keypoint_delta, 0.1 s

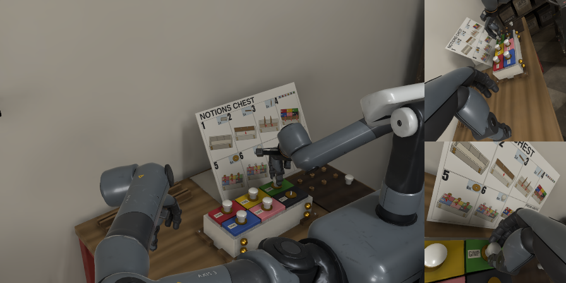R 190 817 1197, 0 100 0, -4 0 100, 18, tips 12 29 123, 25 62 124, 6 65 125, -14 42 56. L -113 727 844, 0 100 1, -43 0 -90, 66, tips 17 -6 124, 27 -88 125, 6 -88 125, -13 -40 67. Base. Camera 936, 0 50 87, 100 0 0

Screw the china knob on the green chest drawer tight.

R502500500494500515505500486t511529489i499487495m500484493r500500500 L501500500497500496501500504t500500500i501499500r500500500 B500500500
